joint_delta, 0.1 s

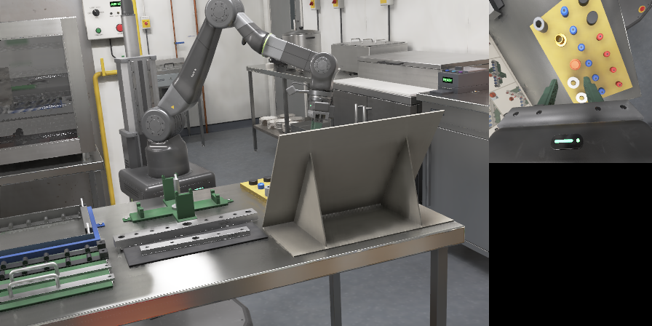R joints -40 43 70 -11 75 -16, 546 276 136, 3 -23 -97, -87 48 -13, 51. Torso joints 470. Base. Camera 1858 -686 524, -85 47 -26, 50 86 -8

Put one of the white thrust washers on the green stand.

R497540458493551429500 B500500500
